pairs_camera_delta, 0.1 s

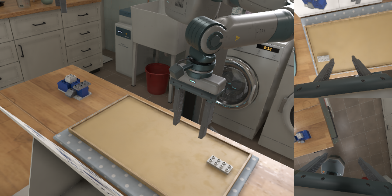R -397 -422 1157, -4 85 53, -45 -49 75, 128. L 117 79 696, -5 84 53, -76 -38 53, 73. Base. Camera 1390, 4 -85 -53

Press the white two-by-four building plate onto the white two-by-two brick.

R: position x=+0 y=+0 z=+0 | L: position x=+54 y=+30 z=-34 rotation rx=-0.4 ry=+0.4 rz=+0.3 | base forward=+0 left=+0 turn_left=+0.0
